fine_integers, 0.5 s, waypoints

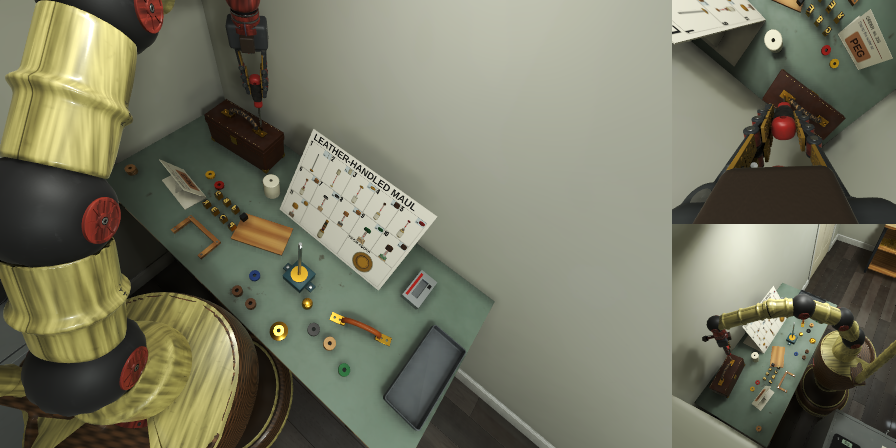R 767 35 306, 2 -1 -100, -28 96 -2, 31. Base. Camera 54 -276 886, 50 0 -87, 20 -97 12
76658,3459,30645,-4458,30876,-212,3075,0,0,0

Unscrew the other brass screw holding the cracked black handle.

76769,3516,29497,-12156,28819,-263,2153,-3,-2,0
